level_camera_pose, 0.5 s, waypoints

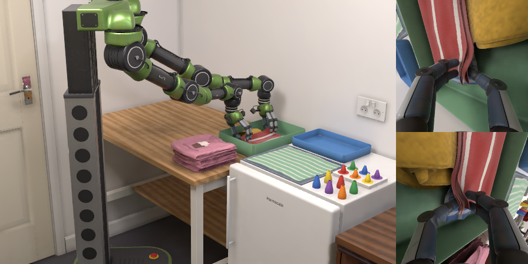R 224 910 2518, 49 79 -36, 64 -61 -47, 7, tips 0 -11 144, 12 14 146, -12 13 146. L 361 910 2627, 24 79 -57, -30 62 73, 7, tips 0 11 144, 12 -14 146, -12 -13 146. Base. Camera 956, 0 33 94, 100 0 0
R556728880549579464564439453007t500500500i500500500m500500500 L590727907524579443470562573007t500500500i500500500m500500500 B500500500

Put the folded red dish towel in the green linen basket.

R551725883540587471570450449016t500493501i500503500m500503500 L588725912520586453467551580017t500507502i500497500m500497501
